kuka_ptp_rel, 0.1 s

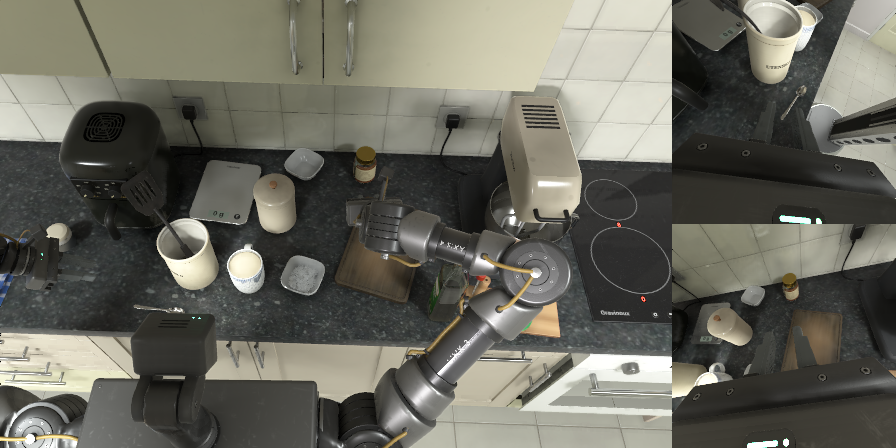R joints 142 44 -119 129 -65 -15 -11, 566 -277 311, 76 4 -65, 6 -100 0, 26. L joints 113 82 -104 116 -55 35 -116, 449 358 184, 19 -72 -67, -97 -26 1, 24. Torso joints 751. Base. Camera -97 -195 1223, 55 -1 -84, 1 -100 2

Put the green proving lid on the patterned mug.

R: PTP_REL {A1 -0.46, A2 -0.13, A3 -0.08, A4 -0.58, A5 0.24, A6 -0.10, A7 -0.49}
L: PTP_REL {A1 -0.36, A2 -0.57, A3 -0.21, A4 -0.71, A5 0.32, A6 0.03, A7 -0.19}
SET_base({forward -21.4, left 0.3, turn_left -1.93})
